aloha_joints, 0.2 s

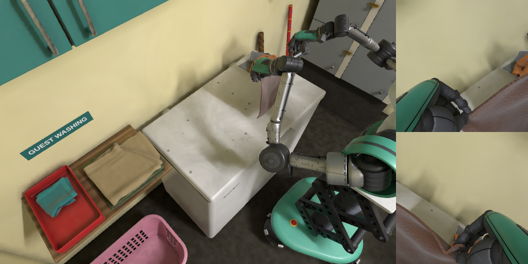R joints 84 37 -51 106 55 -91 53, 550 -99 1146, 13 15 -98, 99 7 14, 0, tips 14 41 123, 22 53 126, 4 55 125, -12 48 121, -28 50 109. L joints 68 27 -29 107 41 -102 39, 551 111 1148, 12 -14 -98, -99 8 -14, 0, tips 17 -49 121, 24 -57 126, 4 -48 125, -13 -47 122, -28 -49 110. Torso joints 259. Base. Camera 118 813 1906, 44 -35 -83, -66 -75 -4
[1.190, 0.465, -0.500, 1.873, 0.717, -1.787, 0.675, 0.00, 0.017, -0.049, 0.121, 0.024, -0.057, 0.126, 0.004, -0.048, 0.125, -0.013, -0.047, 0.122, -0.028, -0.049, 0.110, 1.468, 0.654, -0.893, 1.858, 0.953, -1.587, 0.922, 0.00, 0.014, 0.041, 0.123, 0.022, 0.053, 0.126, 0.004, 0.055, 0.125, -0.012, 0.048, 0.121, -0.028, 0.050, 0.109, 0.259, 0.000, 0.000, 0.000]

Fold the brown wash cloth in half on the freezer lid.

[1.189, 0.467, -0.498, 1.872, 0.718, -1.786, 0.674, 0.00, 0.021, -0.079, 0.100, 0.019, -0.035, 0.114, 0.005, -0.036, 0.118, -0.013, -0.047, 0.122, -0.027, -0.049, 0.109, 1.472, 0.648, -0.895, 1.853, 0.956, -1.593, 0.921, 0.00, 0.017, 0.059, 0.116, 0.020, 0.040, 0.120, 0.004, 0.050, 0.122, -0.012, 0.048, 0.121, -0.028, 0.050, 0.109, 0.258, 0.022, 0.040, -0.001]
